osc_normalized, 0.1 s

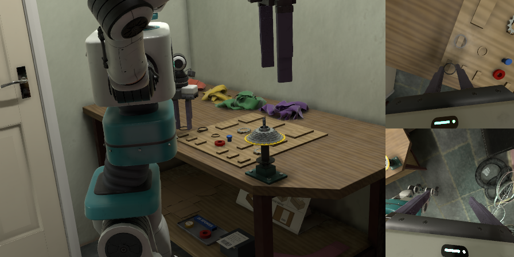R 333 -425 460, 0 0 -100, 0 -100 0, 128. L 170 519 53, 0 0 -100, 88 -47 0, 40. Base. Camera 135 -1299 650, 4 95 -32, 99 -6 -8

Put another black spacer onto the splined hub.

[0.000, 0.000, 0.000, 0.000, 0.000, 0.000, -1.00, 0.080, -0.086, 0.064, 0.000, 0.000, 0.000, 0.53, 0.000, 0.000, 0.000]
